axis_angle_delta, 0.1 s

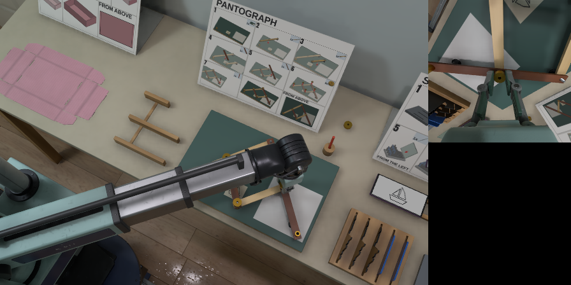R 554 529 71, 0 0 -100, -76 65 0, 22. Base. Camera 617 131 1239, -23 33 -92, 87 48 -5

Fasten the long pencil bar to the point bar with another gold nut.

position: 0.0 0.0 0.0; rotation: 0.01 0.00 -1.00 41.0; gripper: 0.0
base: 0.0 0.0 0.0
